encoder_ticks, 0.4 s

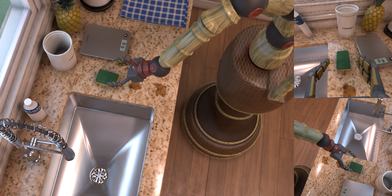R joints -29 14 39 93 -100 24 -51, 683 229 1014, 69 -9 -72, -12 -99 0, 95. Torso joints 287. Camera 493 864 2450, 2 -36 -93, -98 -18 5
1723,2203,2497,3108,909,2323,1462,95,287

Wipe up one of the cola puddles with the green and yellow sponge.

1739,2236,2543,3044,840,2314,1514,95,287
